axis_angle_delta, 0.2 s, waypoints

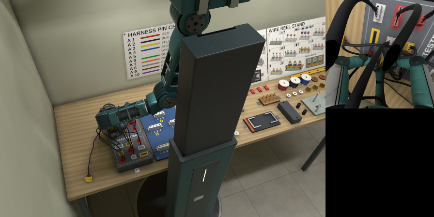R 245 272 843, 27 -9 -96, -91 31 -29, 16, tips 0 -16 136, 14 8 136, -14 8 136. Base. Camera -630 386 1924, 61 -26 -75, -38 -93 2

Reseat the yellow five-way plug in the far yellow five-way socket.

position: -0.1 -0.2 -0.5; rotation: -0.74 0.27 0.62 0.3; gripper: 1.7; thumb: 0.0 0.0 0.0; index: 0.0 0.1 0.0; middle: -0.1 0.0 0.1
